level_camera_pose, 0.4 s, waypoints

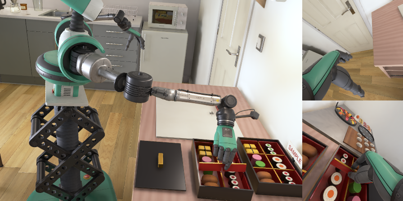R 307 616 805, -2 99 -12, -12 -12 -99, 0, tips 15 41 124, 16 55 125, 6 45 64, -10 42 57, -22 41 52. L -70 478 1763, 0 100 0, -88 0 -48, 96, tips 15 12 123, 21 -106 124, 4 -106 125, -13 -107 122, -28 -104 102. Base. Camera 689, 3 43 90, 100 -7 0
R577654451498599488488488401000t500500500i500500500m500500500r500500500l500500500 L482619691500600500412500452096t500500500i500500500m500500500r500500500l500500500 B500500500

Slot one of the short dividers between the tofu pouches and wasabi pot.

R577655451498599488489488401000t501508497i501493497m500499500r501499500 L482620691501600500412501452096
